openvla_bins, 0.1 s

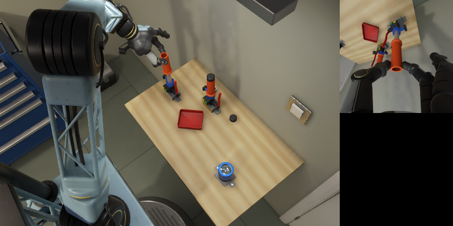R -29 -228 1147, 59 32 74, -12 -87 47, 24, tips 0 -25 175, 30 95 176, 0 23 177, -30 95 176. Camera 2019, -13 -48 -87

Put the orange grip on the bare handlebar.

130 133 139 128 128 128 16 128 128 128 128 128 128 128 128 128 128 128 128
